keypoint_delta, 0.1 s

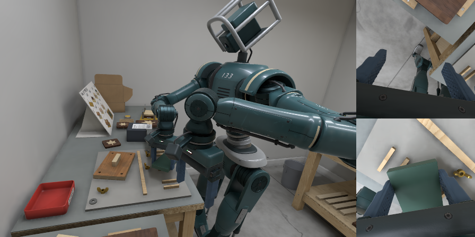R -29 414 658, 0 100 -1, -92 0 39, 71. L 60 301 378, 2 100 1, -60 1 80, 92. Base. Camera 498, 2 32 95, 100 -7 0

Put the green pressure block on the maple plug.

R472490554486500493518500511 L500500500500500499500500499 B500500500
